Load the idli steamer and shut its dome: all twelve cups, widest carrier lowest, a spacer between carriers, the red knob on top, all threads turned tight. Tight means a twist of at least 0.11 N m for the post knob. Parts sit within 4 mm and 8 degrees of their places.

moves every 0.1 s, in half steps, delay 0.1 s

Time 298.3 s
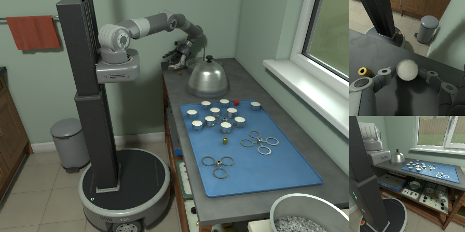C533 R496674691442575469453500588051t500463676i530626656m500537678r470626656e489583634

R485456493t500485500m500513500
R469442486
R452440480501496497500
R436448473502490495500
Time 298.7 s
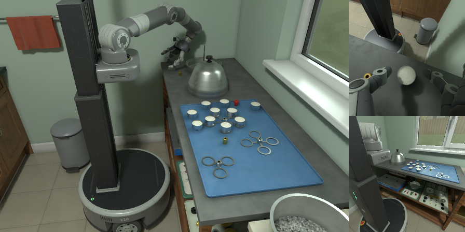C533 R492664689443576469453500588077t500449676i530625656m500550678r470625657e489565631

R422462468505482492500e461386483
R411480463510474486500
R404496461514466480500
R399508459519456478500
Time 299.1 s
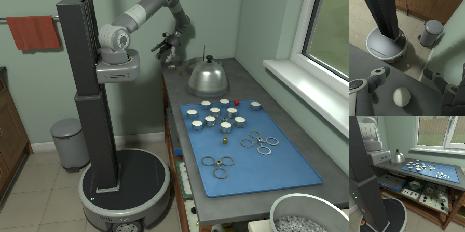C533 R472658680458584466437500577079t500448676i530625656m500550678r470625656e479541628

R398520457522452479500
R399532459523450481500
R404544461518450487500
R410554465509454495500
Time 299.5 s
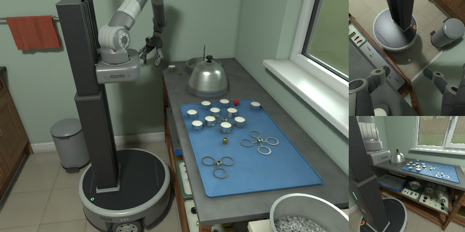C533 R453663672480593469415500553079t500448676i530625656m500550678r470625656e465527626

R420564470502460499500
R428574474500468500500
R437582475502480499500
R447590479502490499500
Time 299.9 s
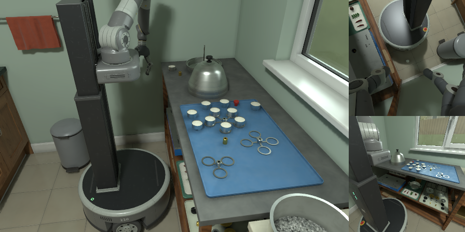C533 R436679666491594466404500527079t500448676i530625656m500550678r470625656e457534635

R462596484e479564546
R475602490501500502500e483572545
R482604492e490580540
R492606495
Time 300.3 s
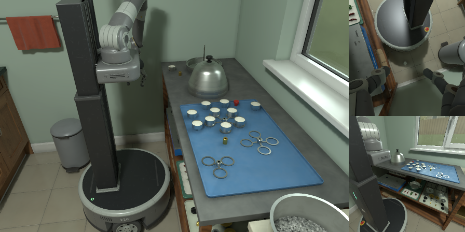C533 R428701662492594466403500525080t500448676i530625656m500550678r470625656e453551645

R497606497
R500606500
R500606500
R500606500
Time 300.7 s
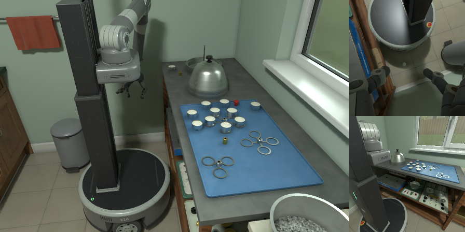C533 R427727662491594466403500525080t500448676i530625656m500550678r470625656e452572651

R500606500
R502606499
R502604499
R501596502
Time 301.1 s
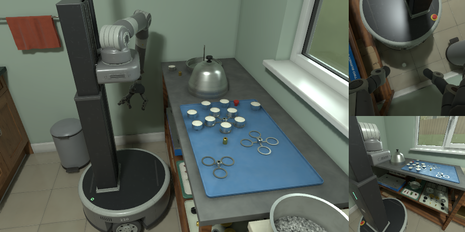C533 R427748662491593466403500525080t500448676i530625656m500550678r470625656e451595652

R501582502
R500562500
R500540500
R498516501
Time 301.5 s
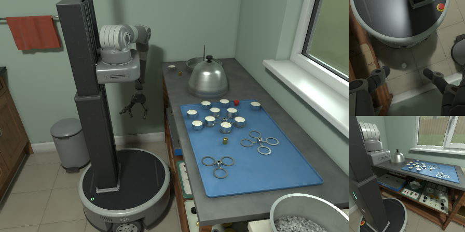C533 R427765662491594466403500525080t500448676i530625656m500550678r470625656e449610650

R498502501
hold
hold
hold
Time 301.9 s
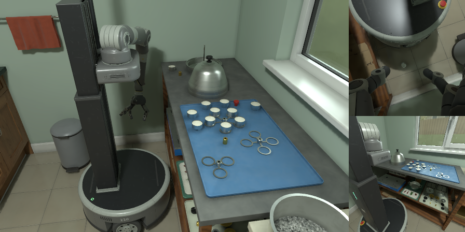C533 R427766662491594467403500525080t500448676i530625656m500550678r470625656e449610650

R500506500
R500514500e494512502
R499520498e494518502
R502526499e500524500
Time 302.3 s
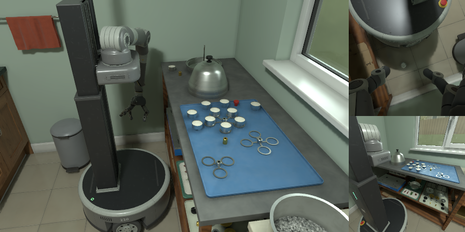C533 R427769662491594467403500525080t500448676i530625656m500550678r470625656e448612651

R502532499e502534499
R499540498e500542500
R501546502e497546499
R500550500e499550498
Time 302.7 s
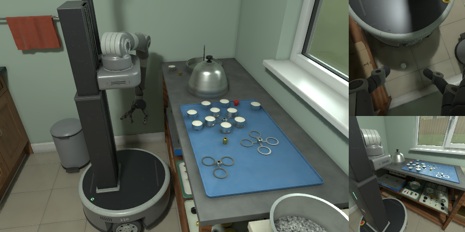C533 R427778662491594467403500525080t500448676i530625656m500550678r470625656e448621650

R500546500e500546500
R500542500e500542500
R500538500e500538500
R500536500e500536500
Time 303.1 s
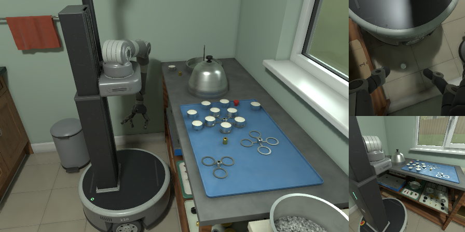C533 R427787662491594467403500525080t500448676i530625656m500550678r470625656e448631650

R500538500e500538500
R500536500e500536500
R500536500e500536500
R500536500e500536500
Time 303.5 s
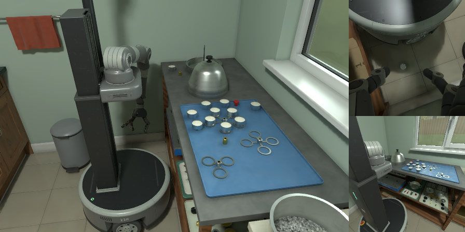C533 R427796662491594467403500525080t500448676i530625656m500550678r470625656e448639650

R499536498e500536500
R500532500e501532502
R500538500e501538502
R502544499e500544500
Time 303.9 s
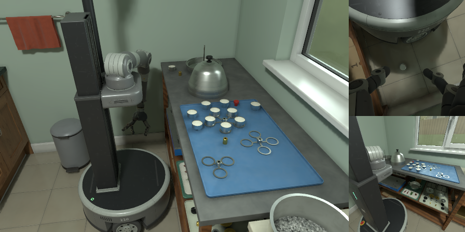C533 R427804662491594467403500525080t500448676i530625656m500550678r470625656e448648650

R502542499e500542500
R501540502e500542500
R500540500e500542500
R500540500e500540500
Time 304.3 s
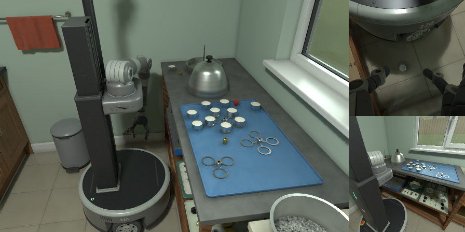C533 R427813662491594467403500525080t500448676i530625656m500550678r470625656e448657650

R500542500e500542500
R500540500e500540500
R499536498e500536500
R500534500e500536500
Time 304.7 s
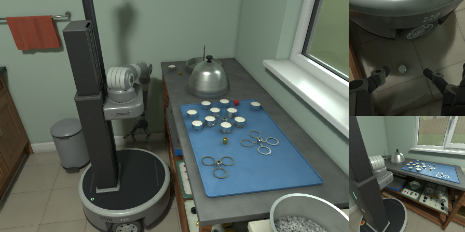C533 R427823662491594467403500525080t500448676i530625656m500550678r470625656e448666650

R500534500e500534500
R500534500e501534502
R500538500e500540500
R500536500e500536500
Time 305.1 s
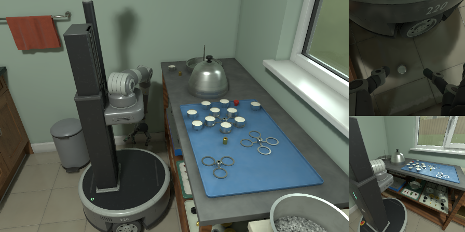C533 R427830662491594467403500525080t500448676i530625656m500550678r470625656e448674650

R500534500e500534500
R500536500e500536500
R500536500e500538500
R500534500e500534500
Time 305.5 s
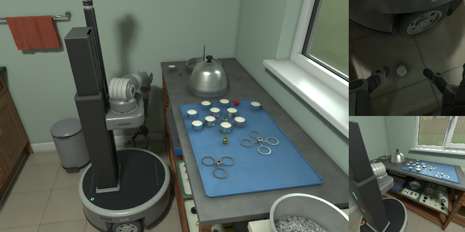C533 R427838662491594467403500525080t500448676i530625656m500550678r470625656e448682650

R500532500e501532502
R500540500e500540500
R500540500e500540500
R500538500e500538500
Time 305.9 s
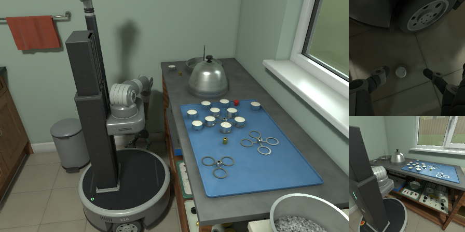C533 R427846662491594467403500525080t500448676i530625656m500550678r470625656e448690650

R500532500e501532502
R500528500e503526503
R500520500e503518501
R500514500e500514500
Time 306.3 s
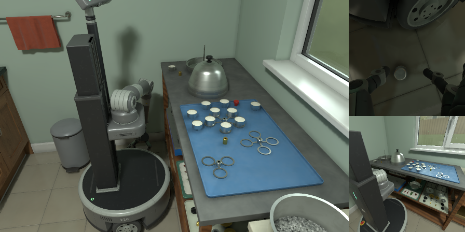C533 R427852662491594467403500525080t500448676i530625656m500550678r470625656e448696651

Re500508500
hold
hold
hold
hold
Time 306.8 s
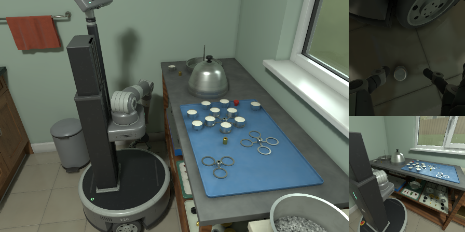C533 R427853662491594467403500525080t500448676i530625656m500550678r470625656e448697651

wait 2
Re501498502
R500498500e502498506
Re504496505
Re504498505
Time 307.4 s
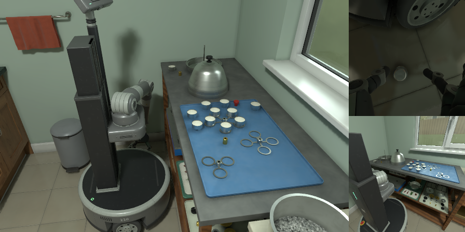C533 R427853662491594467403500525080t500448676i530625656m500550678r470625656e449696651

Re504500505
Re504500505
Re504498505
Re506500504
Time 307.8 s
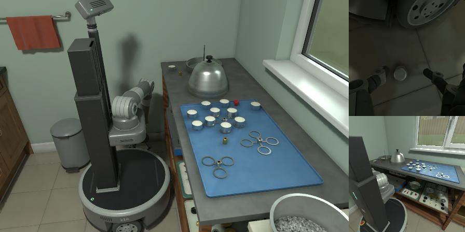C533 R427853662491594467403500525080t500448676i530625656m500550678r470625656e449696652

Re505502502
Re503500501
Re503502501
Re506504500
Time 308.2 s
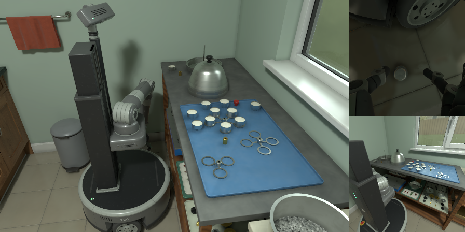C533 R427853662491594467403500525080t500448676i530625656m500550678r470625656e450696653

hold
Re501502497
Re501502497
Re501504497
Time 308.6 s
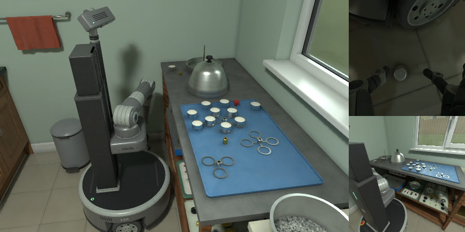C533 R427853662491594467403500525080t500448676i530625656m500550678r470625656e451696653

R500498500e503502497
Re503504497
Re503504497
R500502500e501504497
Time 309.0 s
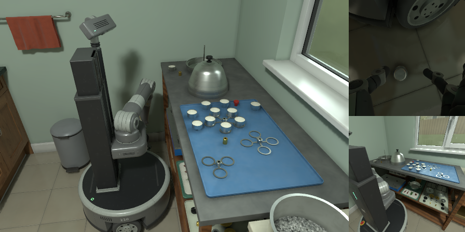C533 R427853662491594467403500525080t500448676i530625656m500550678r470625656e452697652

Re501504497
hold
hold
hold
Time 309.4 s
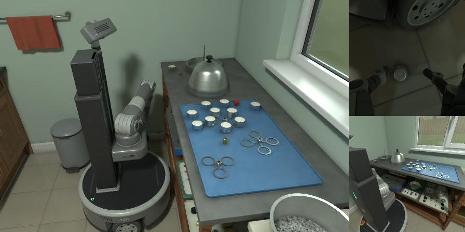C533 R427853662491594467403500525080t500448676i530625656m500550678r470625656e452697651

hold
hold
hold
Re516506496
Re535510491
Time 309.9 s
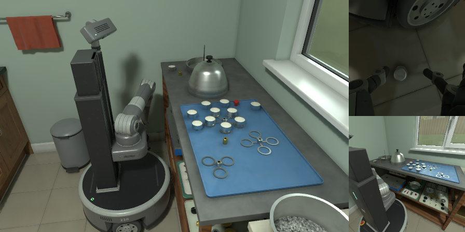C533 R427853662491594467403500525080t500448676i530625656m500550678r470625656e453698651

Re541518491
Re543516488
Re539520490
Re540518487
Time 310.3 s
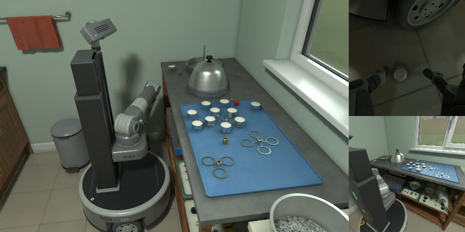C533 R427853662491594467403500525080t500448676i530625656m500550678r470625656e462701649

Re540524487
Re545526483
Re544526481
Rt500501500m500499500e539530483
